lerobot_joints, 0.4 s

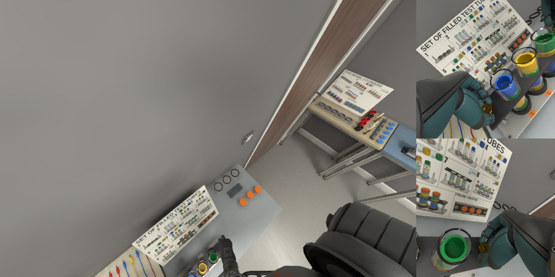R joints -33 10 -50 89 -63 -68 109, 117 -62 107, 0 1 -100, 85 -53 0, 18, tips 13 29 124, 25 61 125, 7 64 125, -10 41 58. L joints 2 52 -97 101 -51 -55 112, 109 203 107, 0 1 -100, -97 25 0, 18, tips 16 -30 125, 24 -61 125, 6 -64 125, -10 -41 59. Torso joints 705. Base. Camera 217 -42 1057, 45 -34 -83, -60 -80 0
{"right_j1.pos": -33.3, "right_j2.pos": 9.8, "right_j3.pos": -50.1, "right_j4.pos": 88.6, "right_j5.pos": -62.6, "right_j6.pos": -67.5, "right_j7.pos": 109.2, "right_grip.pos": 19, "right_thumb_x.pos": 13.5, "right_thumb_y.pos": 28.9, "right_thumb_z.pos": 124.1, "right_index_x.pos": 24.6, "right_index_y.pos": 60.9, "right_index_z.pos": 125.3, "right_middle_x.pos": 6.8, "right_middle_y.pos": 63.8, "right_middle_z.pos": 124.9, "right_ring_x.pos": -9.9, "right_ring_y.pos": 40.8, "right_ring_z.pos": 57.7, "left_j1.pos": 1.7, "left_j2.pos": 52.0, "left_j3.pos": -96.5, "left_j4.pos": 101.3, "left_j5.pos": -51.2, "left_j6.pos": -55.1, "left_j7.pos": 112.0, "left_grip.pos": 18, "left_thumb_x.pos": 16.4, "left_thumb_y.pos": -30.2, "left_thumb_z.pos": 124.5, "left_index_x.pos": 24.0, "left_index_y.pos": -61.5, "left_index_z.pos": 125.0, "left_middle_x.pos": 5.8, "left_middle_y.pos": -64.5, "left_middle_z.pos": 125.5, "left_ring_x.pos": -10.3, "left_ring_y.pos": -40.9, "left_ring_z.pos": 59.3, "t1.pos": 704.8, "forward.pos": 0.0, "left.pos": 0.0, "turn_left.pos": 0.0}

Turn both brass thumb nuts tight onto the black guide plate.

{"right_j1.pos": -34.3, "right_j2.pos": -0.8, "right_j3.pos": -43.4, "right_j4.pos": 83.9, "right_j5.pos": -62.7, "right_j6.pos": -77.5, "right_j7.pos": 121.7, "right_grip.pos": 4, "right_thumb_x.pos": 16.0, "right_thumb_y.pos": 50.0, "right_thumb_z.pos": 116.9, "right_index_x.pos": 22.1, "right_index_y.pos": 50.7, "right_index_z.pos": 121.7, "right_middle_x.pos": 5.5, "right_middle_y.pos": 54.3, "right_middle_z.pos": 120.5, "right_ring_x.pos": -9.8, "right_ring_y.pos": 41.2, "right_ring_z.pos": 56.8, "left_j1.pos": 8.1, "left_j2.pos": 56.4, "left_j3.pos": -100.6, "left_j4.pos": 101.1, "left_j5.pos": -58.6, "left_j6.pos": -36.9, "left_j7.pos": 101.9, "left_grip.pos": 3, "left_thumb_x.pos": 14.4, "left_thumb_y.pos": -52.2, "left_thumb_z.pos": 116.6, "left_index_x.pos": 22.3, "left_index_y.pos": -51.8, "left_index_z.pos": 121.9, "left_middle_x.pos": 5.6, "left_middle_y.pos": -53.3, "left_middle_z.pos": 121.2, "left_ring_x.pos": -10.4, "left_ring_y.pos": -42.2, "left_ring_z.pos": 56.8, "t1.pos": 705.0, "forward.pos": 0.0, "left.pos": 0.0, "turn_left.pos": 0.0}
